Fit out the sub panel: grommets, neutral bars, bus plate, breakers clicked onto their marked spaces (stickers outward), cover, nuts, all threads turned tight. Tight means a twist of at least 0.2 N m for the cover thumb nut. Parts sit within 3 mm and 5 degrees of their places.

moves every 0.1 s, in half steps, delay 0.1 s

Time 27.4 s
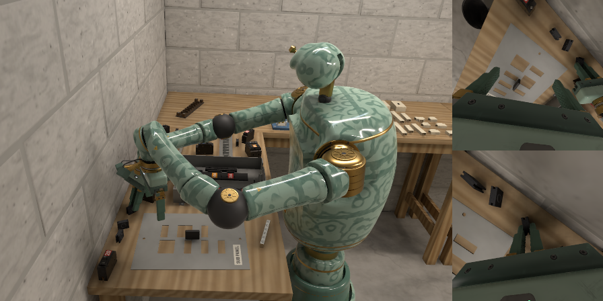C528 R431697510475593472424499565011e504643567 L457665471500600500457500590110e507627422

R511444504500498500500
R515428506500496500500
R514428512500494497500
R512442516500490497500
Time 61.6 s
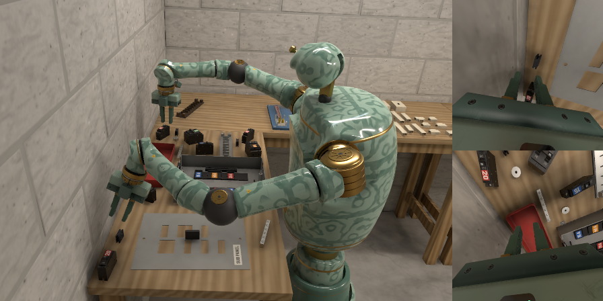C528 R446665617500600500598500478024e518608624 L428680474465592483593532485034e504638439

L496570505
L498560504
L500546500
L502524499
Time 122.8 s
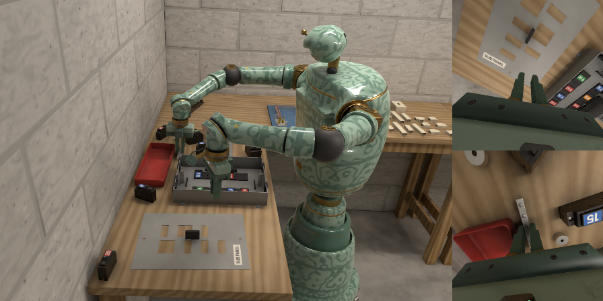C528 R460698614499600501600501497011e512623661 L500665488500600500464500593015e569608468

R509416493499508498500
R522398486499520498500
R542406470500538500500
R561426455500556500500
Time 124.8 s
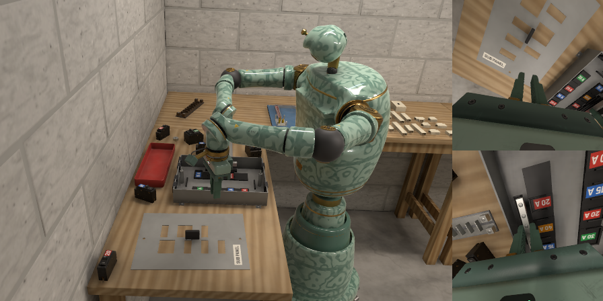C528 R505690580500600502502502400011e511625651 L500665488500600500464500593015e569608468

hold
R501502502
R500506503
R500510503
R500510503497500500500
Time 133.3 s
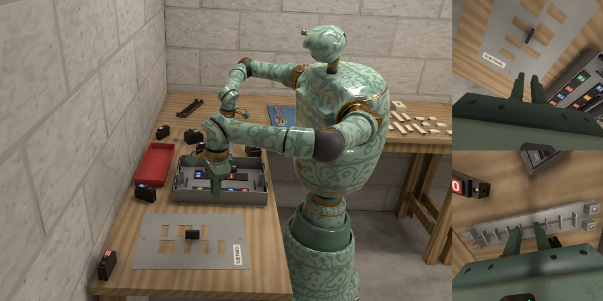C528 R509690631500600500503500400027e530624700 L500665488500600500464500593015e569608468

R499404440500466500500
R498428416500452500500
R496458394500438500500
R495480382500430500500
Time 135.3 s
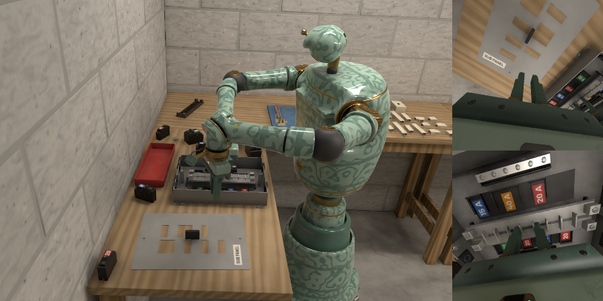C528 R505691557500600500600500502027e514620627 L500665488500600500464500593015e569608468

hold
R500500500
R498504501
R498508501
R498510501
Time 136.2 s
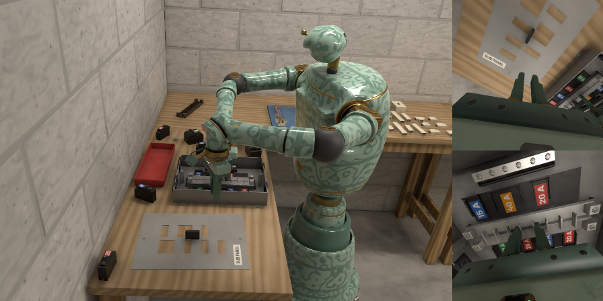C528 R505695557500600500600500502027e514622627 L500665488500600500464500593015e569608468

R502508499
R502508499
R501508502
R501508502
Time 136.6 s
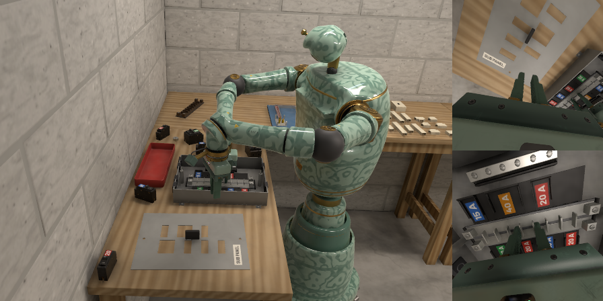C528 R505697557500600500600500502027e514624626 L500665488500600500464500593015e569608468

R501508502
hold
hold
R500498500
hold
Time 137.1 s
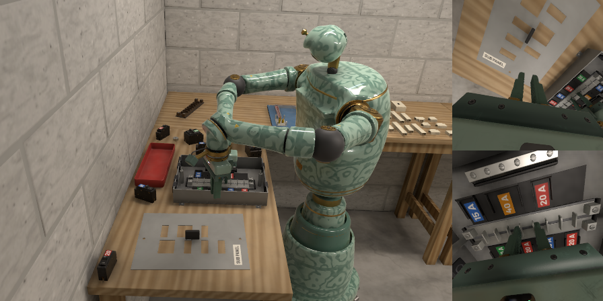C528 R505697557500600500600500502027e514624626 L500665488500600500464500593015e569608468

hold
hold
hold
R501502502500500500512
R501506502
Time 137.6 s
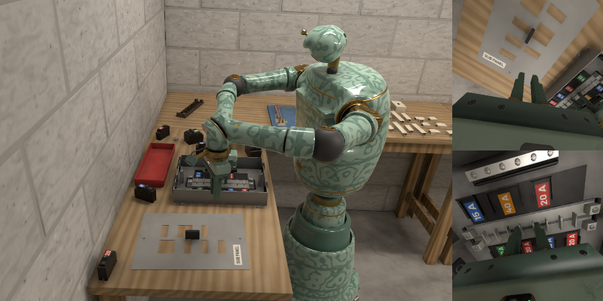C528 R505697557500600500600500502027e514624626 L500665488500600500464500593015e569608468

R501508502
hold
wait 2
R501492502
R501468502
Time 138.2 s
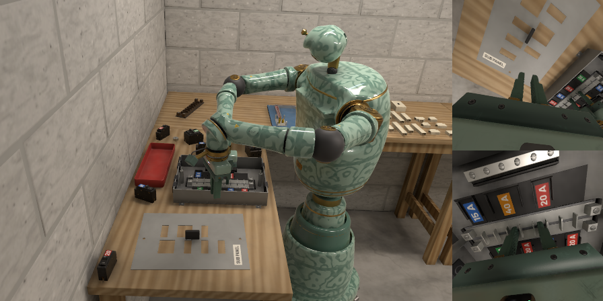C528 R505698557500600500600500502039e514624626 L500665488500600500464500593015e569608468

R500438503500504500500
R499412511500508500500
R494404528500520500500
R485416552500536500500
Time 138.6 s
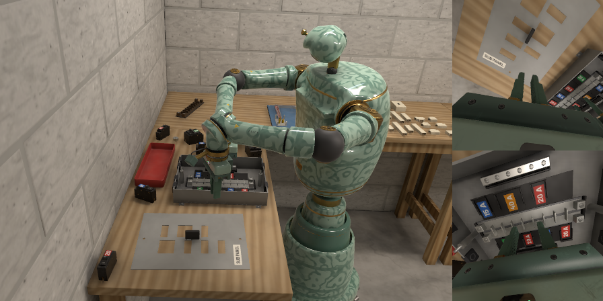C528 R504686558500600500600500499039e513617628 L500665488500600500464500593015e569608468

R478440576500552500500
R469468594502566499500
R467488604502572499500
R468496609500576500500
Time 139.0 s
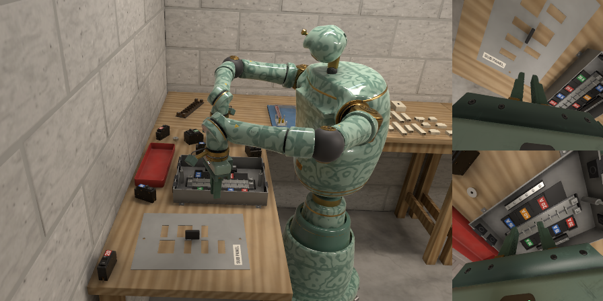C528 R500673573500600500593500463039e511609644 L500665488500600500464500593015e569608468

R468498609500576500500
R468500609502576499500
R468498606502574499500
R469498600500570500500
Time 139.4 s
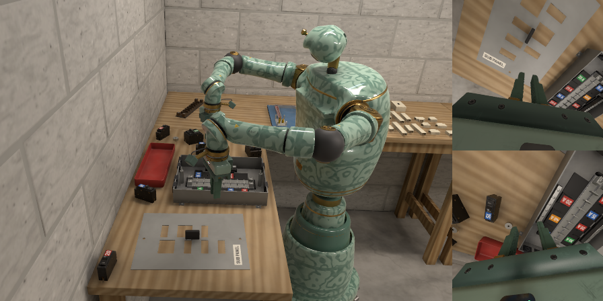C528 R493672596500600500558500418039e513610666 L500665488500600500464500593015e569608468

R473500589500560500500
R480504569502546499500
R487514543502532499500
R495532519503516500500
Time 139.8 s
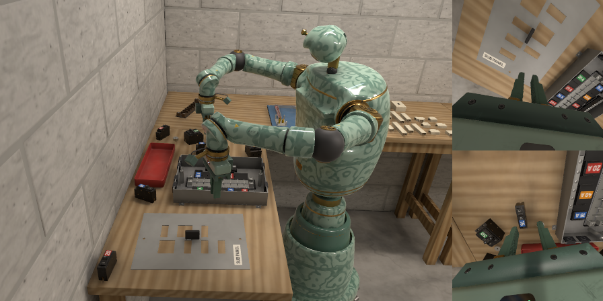C528 R487672615500600500516500401039e518612681 L500665488500600500464500593015e569608468

R498536507
R500524503500500500500
R501510502
R503504500
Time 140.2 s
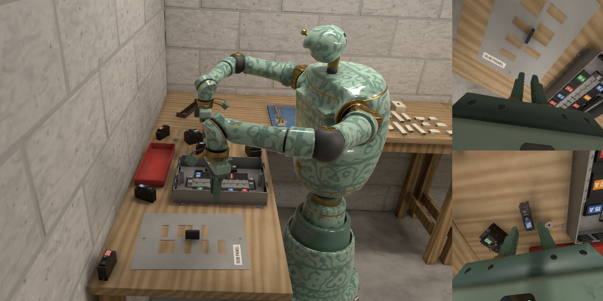C528 R486678618500600501509501400039e518615682 L500665488500600500464500593015e569608468

hold
hold
R500498500
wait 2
R500520500500498500504
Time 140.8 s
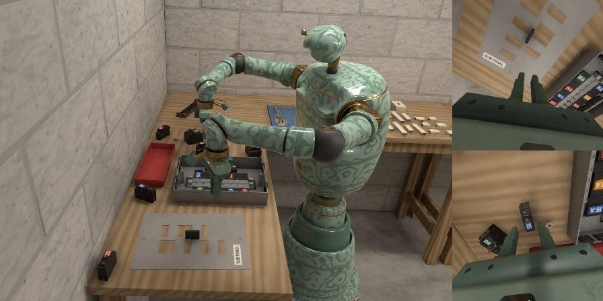C528 R486679618500600500509500400039e518616682 L500665488500600500464500593015e569608468

R500540500500498503500
R500554500
R501554502
R503548500
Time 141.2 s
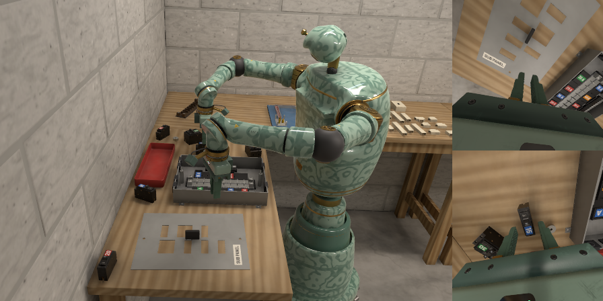C528 R486686618499600500510500400043e518620682 L500665488500600500464500593015e569608468

R500536500
R500520500
hold
hold
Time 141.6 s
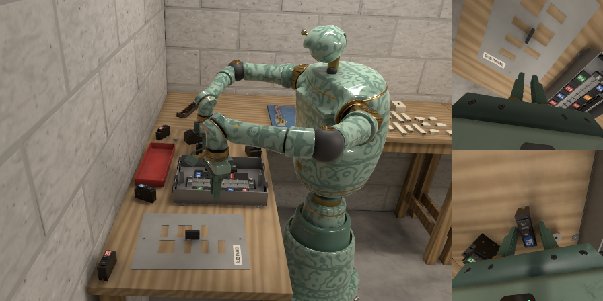C528 R486695618499600500510500400043e518624681 L500665488500600500464500593015e569608468

hold
R501498502500500500460
R501498502500500500460
R500500500500500500471
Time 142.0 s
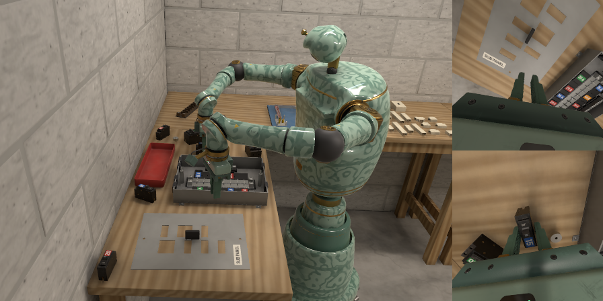C528 R486695618499600500510500400023e518624681 L500665488500600500464500593015e569608468

hold
R502486499
R502464499
R504434495500496500500
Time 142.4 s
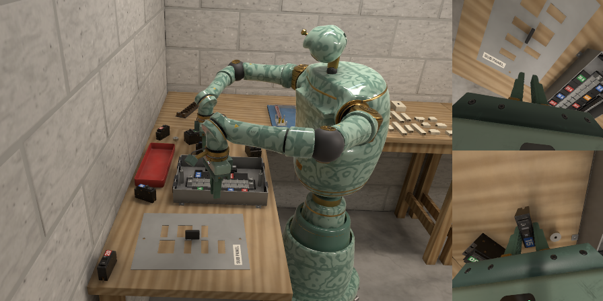C528 R486693618499600500510500400023e518624681 L500665488500600500464500593015e569608468

R507406487500490500500
R514398466500480500500
R524406443502468499500
R534428420502454499500
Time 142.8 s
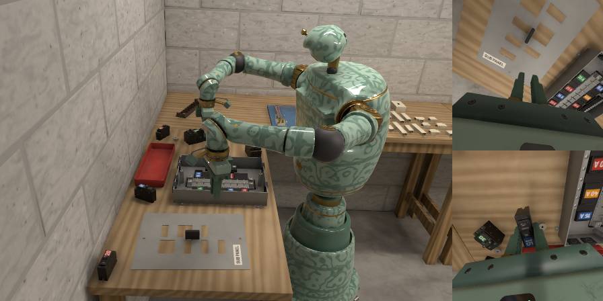C528 R488674613499600500521500402023e517614680 L500665488500600500464500593015e569608468

R541458400499442498500
R547482390499434498500
R549492386500432500500
R549496386498432501500
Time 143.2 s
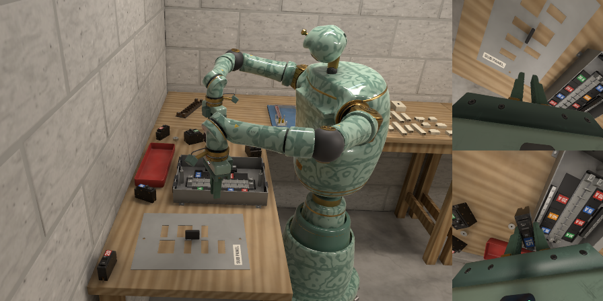C528 R497666591500600501562501421023e513607664 L500665488500600500464500593015e569608468

R549498386497432500500
R549498386499432498500
R549498386500432500500
R545508395498436501500
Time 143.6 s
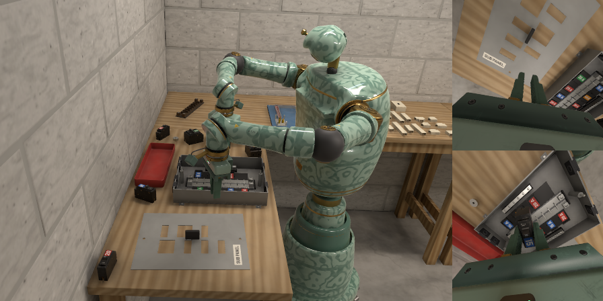C528 R507665566501600501593500462023e512605641 L500665488500600500464500593015e569608468

R537524411498446501500
R527550434498460501500
R517578459497476500500
R507582479497488500500
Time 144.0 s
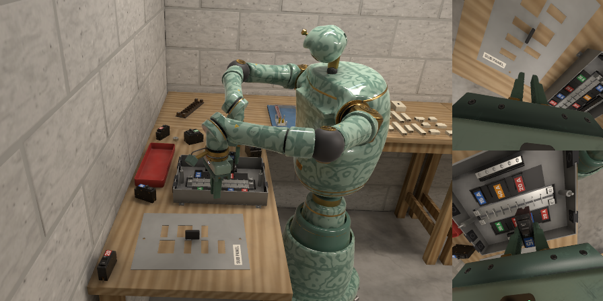C528 R514673548500600501600500498023e517607621 L500665488500600500464500593015e569608468

R501568494
R501546502
R500524503
R500510503
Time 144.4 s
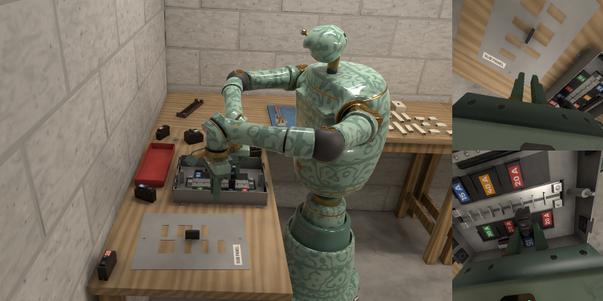C528 R515686547501600500600499502023e517617618 L500665488500600500464500593015e569608468

hold
R501500502
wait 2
R500500500
R500506503
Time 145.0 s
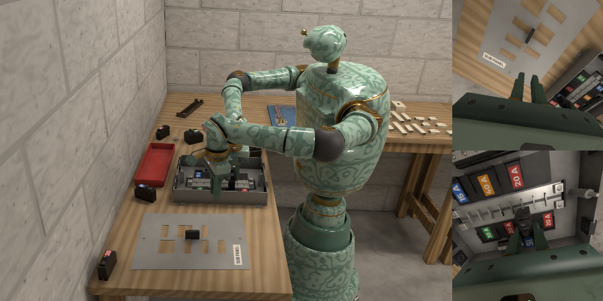C528 R514687547500600500600500501023e517618618 L500665488500600500464500593015e569608468

R500508503
R500510503
R501510502
R501510502
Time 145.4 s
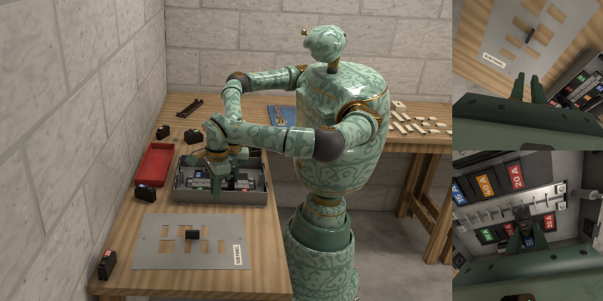C528 R514690547501600500600499501023e517619618 L500665488500600500464500593015e569608468

R501508502
R500508500
R500510500
R501510502
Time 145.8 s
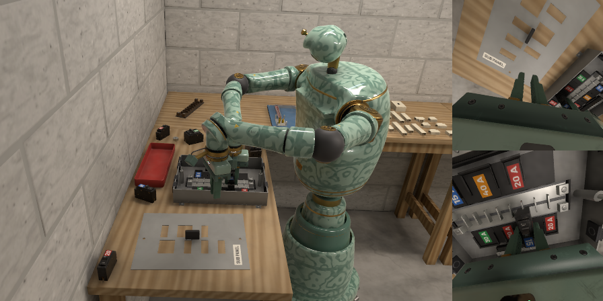C528 R514692547501600500600499501023e517620618 L500665488500600500464500593015e569608468

R501512502
R501516502
R501522502
R501526502
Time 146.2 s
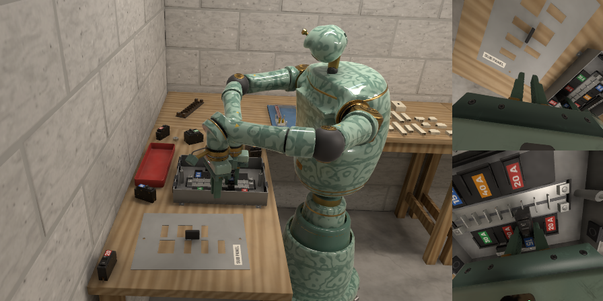C528 R514692547500600500600500501023e517621618 L500664488500600500464500593015e569608468

R500498500
hold
hold
hold
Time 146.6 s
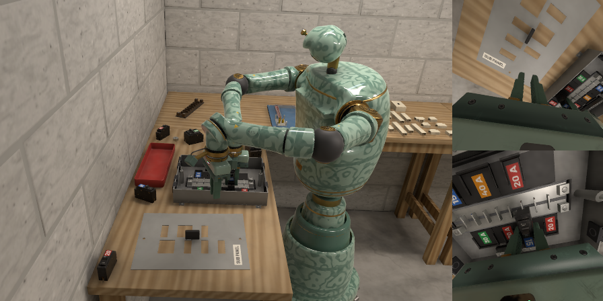C528 R514692547500600500600500501023e517621618 L500665488500600500464500593015e569608468

hold
hold
R500496500
R500494500
hold
hold
hold
R501498502500500500500
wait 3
R500498500500500500513
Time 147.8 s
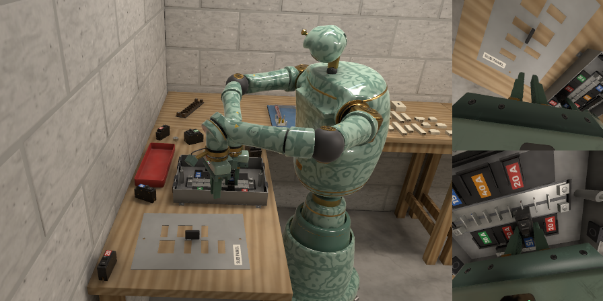C528 R514692547500600499600500501023e517621618 L500665488500600500464500593015e569608468

R500496500
R501494502502500499500
hold
hold
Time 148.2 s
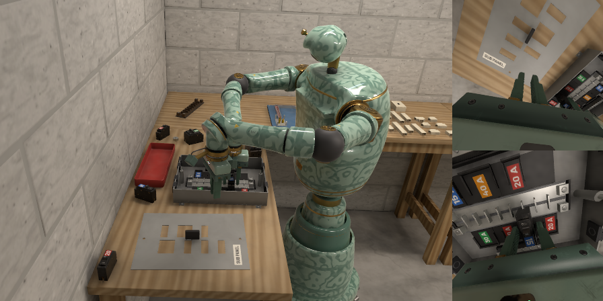C528 R514692547501600500600499501036e517620618 L500665488500600500464500593015e569608468

R500498500
R500488500
R502466499
R502440503
R502416509
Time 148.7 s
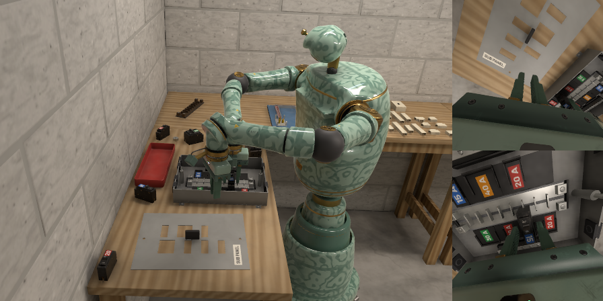C528 R514688547501600500600499501036e517618618 L500665488500600500464500593015e569608468

R497412525
R494432555
R492460585500502500500
R490482611500504500500
